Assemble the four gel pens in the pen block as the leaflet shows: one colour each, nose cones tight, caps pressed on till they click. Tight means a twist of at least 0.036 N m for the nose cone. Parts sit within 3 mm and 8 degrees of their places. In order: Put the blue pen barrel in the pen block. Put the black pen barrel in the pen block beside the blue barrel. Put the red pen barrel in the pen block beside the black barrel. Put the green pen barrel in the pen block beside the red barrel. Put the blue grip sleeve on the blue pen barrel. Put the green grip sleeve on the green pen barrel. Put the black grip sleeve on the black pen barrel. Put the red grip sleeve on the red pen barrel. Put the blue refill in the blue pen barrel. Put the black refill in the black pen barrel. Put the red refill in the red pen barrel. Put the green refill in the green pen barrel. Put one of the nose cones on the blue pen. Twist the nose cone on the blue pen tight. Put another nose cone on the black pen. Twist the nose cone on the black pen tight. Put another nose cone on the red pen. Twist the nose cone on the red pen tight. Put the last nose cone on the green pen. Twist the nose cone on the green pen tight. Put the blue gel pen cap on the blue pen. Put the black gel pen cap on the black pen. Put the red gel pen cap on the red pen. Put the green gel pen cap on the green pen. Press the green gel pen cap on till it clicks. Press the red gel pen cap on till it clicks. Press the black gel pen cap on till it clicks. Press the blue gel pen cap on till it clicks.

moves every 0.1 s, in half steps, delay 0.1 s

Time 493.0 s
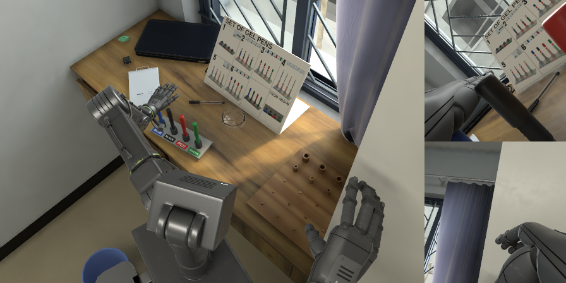C555 R525633311510542590558424529081t513490603i518589604m503590605r489590602l476588586e481676211 L428800502519589542461546420023t547413562i522379581m504374589r485378582l466397572e407709428

hold
hold
hold
hold
hold
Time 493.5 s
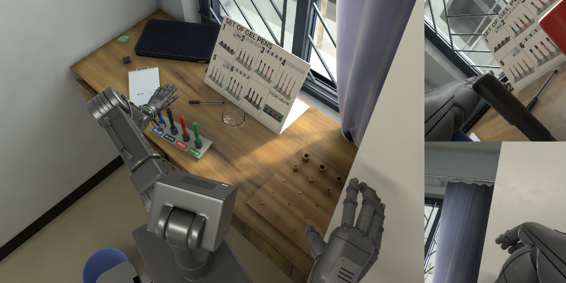C555 R525633311510542590558424529081t513490603i518589604m503590605r489590602l476588586e481676211 L428800501518589541460545420023t547413562i522379581m504374589r485378582l466397572e407710429

hold
hold
hold
hold
L503504503
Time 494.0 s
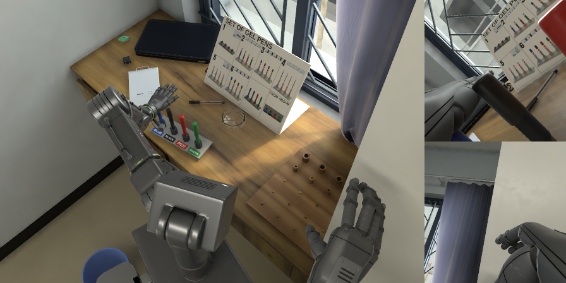C555 R526633311510542590558424529081t513490603i518589604m503590605r489590602l476588586e481676211 L428800501518589541460545420023t547413562i522379581m504374589r485378582l466397572e407710429

L503484501
L500458500
L494432489
L482424457
L469432426
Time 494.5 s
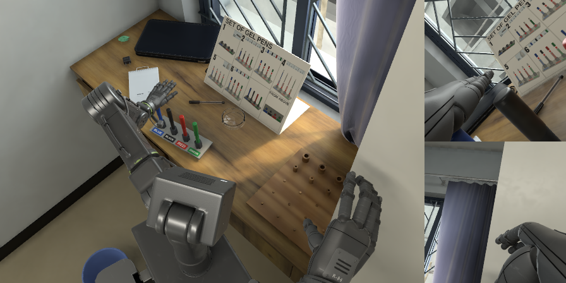C555 R525633313510543590558424529081t513490603i518589604m503590605r489590602l476588586e481676211 L428794501520589542461546420023t547413562i522379581m504374589r485378582l466397572e406705427

L460454408
L458474409
L464488426m500501500
L474496446m500497496
L486498467
